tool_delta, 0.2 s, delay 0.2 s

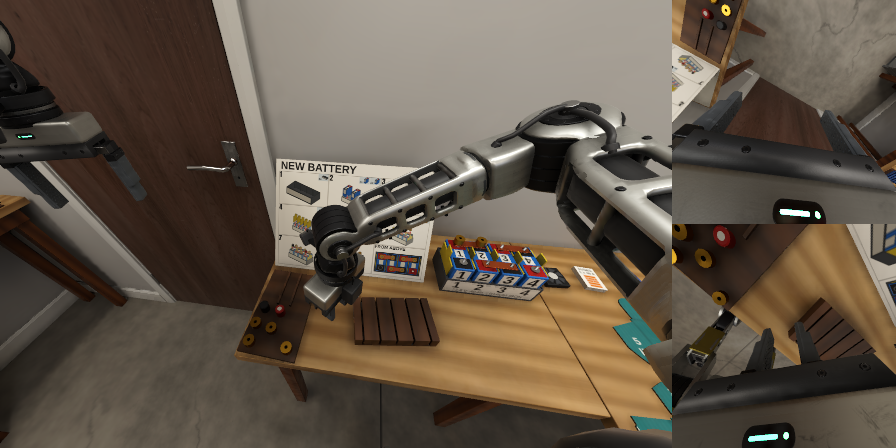R 1 427 222, 1 100 0, 62 0 78, 31. L -393 214 305, 0 100 0, -98 0 -17, 110. Base. Camera 534, 0 67 74, 100 0 0

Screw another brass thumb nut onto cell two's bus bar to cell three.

R546410533500501452500 L500500499 B500500500
